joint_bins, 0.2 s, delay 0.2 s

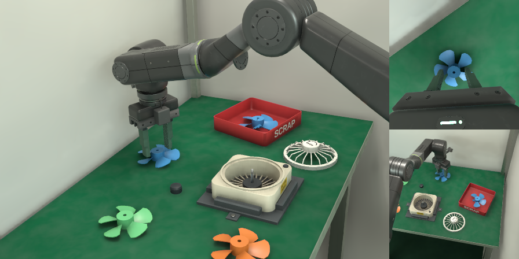R joints 5 74 29 0 77 20, 795 -125 31, 0 0 -100, -42 -91 0, 52. Torso joints 438. Camera 189 752 584, 45 -78 -43, -88 -47 -5

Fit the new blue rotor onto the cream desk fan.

128 128 128 128 128 128 58 128
